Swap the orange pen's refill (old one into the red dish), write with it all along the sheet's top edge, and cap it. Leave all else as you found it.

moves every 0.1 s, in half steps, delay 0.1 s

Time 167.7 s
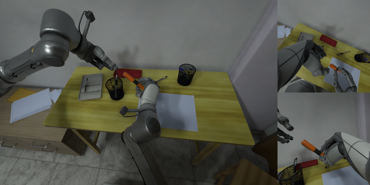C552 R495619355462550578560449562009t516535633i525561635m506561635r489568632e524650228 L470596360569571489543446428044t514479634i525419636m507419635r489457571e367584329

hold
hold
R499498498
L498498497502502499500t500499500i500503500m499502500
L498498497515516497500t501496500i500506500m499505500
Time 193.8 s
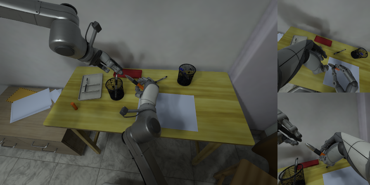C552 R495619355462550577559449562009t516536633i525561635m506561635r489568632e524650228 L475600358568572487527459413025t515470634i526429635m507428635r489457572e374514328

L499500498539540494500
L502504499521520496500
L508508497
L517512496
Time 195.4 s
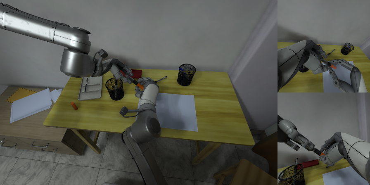C552 R495619355462550578559449562009t516536633i525561635m506561635r489568632e524650228 L484610357568573489503482402025t515470634i526429635m507428635r489457572e378524332

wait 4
L500496500
hold
L501498497
hold
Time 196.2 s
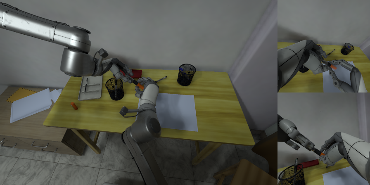C552 R495619355462550577559449562009t516536633i525561635m506561635r489568632e525650228 L485609357568573489503482402025t515470634i526429635m507428635r489457572e378523332

L498500497502500499500t501497500i500503500m500503500
L498500497t501495500i500504500m500504500
L498500497i500505500m500505500
Lt501496500i500505500m500505500
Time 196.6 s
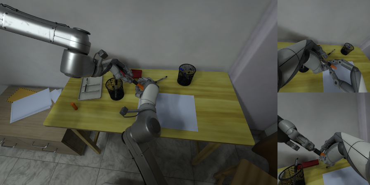C552 R495619355462550577559449562009t516536633i525561635m506561635r489568632e525650228 L484610357568572489503483402019t516466634i526432635m507432635r489457572e378524333

Lt501496500i500505500m500505500
Li500505500m500505500
Lt501496500i500505500m500505500
Lt500501500i500505500m500505500
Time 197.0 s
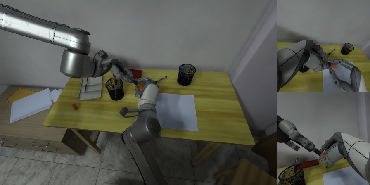C552 R495619355462550577559449562009t516536633i525561635m506561635r489568632e525650228 L484610357568572489503483402009t516463634i526438636m507437635r489457572e378524333

Lt500499500i499501500m500501500
Lt501489496i499504498m499504497r500500498
Lt502478492i498508496m499507495r500500497
Lt503474489i498511495m499511494r500500497
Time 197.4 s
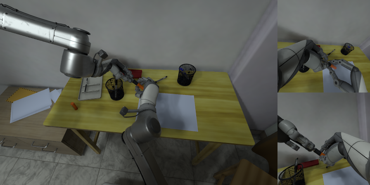C552 R495619355462550578559449562009t516536633i525561635m506561635r489568632e525650228 L484610357568572489503483402006t517461634i526439635m506440635r489457571e378524333

Lt502477491i497512495r500500497
Lt501485495i498509497m500506498r500500497
Lt501486495r500500497
L499498498493490500500t501486495r500500497
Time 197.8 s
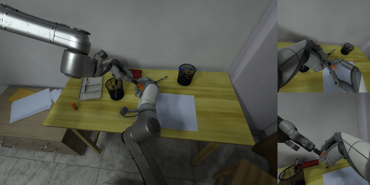C552 R495619355462550577559449562009t516536633i525561635m506561635r489568632e525650228 L484610357568572489503483402004t517460633i526439635m506440634r489457567e378524333

L500496500477476501500t501485495m500506497r500499497
L502496499458456505500t500485495r500499497
L502496499442438509500t501484494i497509496r500499497
L502496499428426510500t501481493i497509496m500509496r500499498
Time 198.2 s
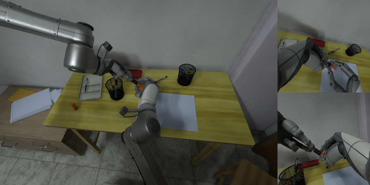C552 R495619355462550577559449562009t516536633i525561635m506561635r489568632e525650228 L485610357569572490527462411004t517460634i526441635m506439635r489456563e381522332

L502496499424424511500t501479492i497510496m500511495
Rr500501500 L503496498432432508500t501478491m500513493r500498499
Rr500502500 L503496498447448506500t501479491m499514493
L503496498469468503500t501479492
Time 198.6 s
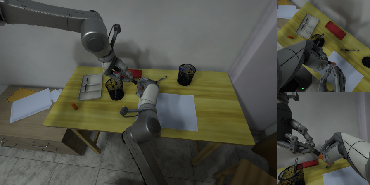C552 R495619355462550578559449562000t520553627i525559634m506550630r489568632e525650228 L485609357569572490565433464004t517459633i526440635m507437636r489454561e388526334

L501498497t501479492
L501498497497498499500t501479491i498512495m500515492
Lt501479491
Lt500479491
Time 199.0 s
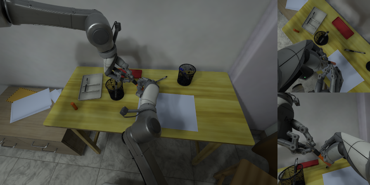C552 R495619355462550578559449562000t520554627i525559634m506550630r489569632e525650228 L485609357568572490569431477003t517459634i526441635m507437636r489453560e390528334

R499498498 L499498498500500500500t500478491i497510496
Lt500478491
Lt500478491
Lt500478491
Lt500478491
R500498496t499493504i500505501m501514505r500495500 Lt500478491
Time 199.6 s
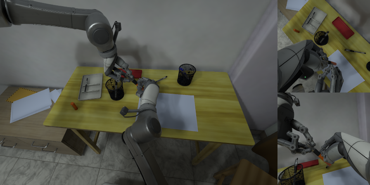C552 R495619355462550578559449562000t520554627i525559634m506550630r489569632e525650228 L485609357568573489569432477003t517459634i527441635m507438636r489453560e390528335

R502494489t496479507i501509502m501513505r500499500 Lt500478491
R506488484t495475506i501512501m501516504r500503500 Lt500478491
R509486480t496478503i500512501m500515502r500509500 Lt500483493i497508497m499513493
R505486482501500502500t498487501i499510500m500514501r500509500 L494498499499500498500t499486495i497507498m499511495
